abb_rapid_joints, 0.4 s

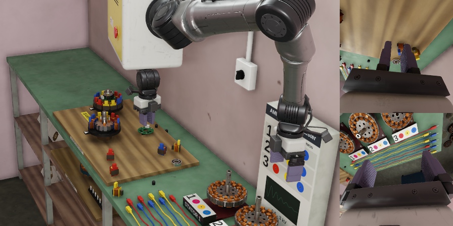R joints -43 121 -12 126 72 -30 56, 301 -447 1135, 0 0 -100, 0 -100 0, 94. L joints -1 66 -81 127 9 -62 14, 83 294 942, -1 0 -100, 93 37 -1, 22. Torso joints 620. Base. Camera -350 -1648 1893, 24 88 -42, 97 -24 4
T_ROB_R: MoveAbsJ [-43.0,120.8,-11.6,125.7,71.6,-30.3,56.0], vmax, fine, tool0;
T_ROB_R: g_MoveTo 94.0;
T_ROB_L: MoveAbsJ [-1.0,65.7,-80.6,127.1,8.9,-62.1,13.8], vmax, fine, tool0;
T_ROB_L: g_MoveTo 22.4;
Set_torso [620.0];
Set_base [0.0,0.0,0.0];

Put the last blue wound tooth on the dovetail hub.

T_ROB_L: MoveAbsJ [-0.1,56.4,-75.4,122.6,13.1,-67.7,24.4], vmax, fine, tool0;
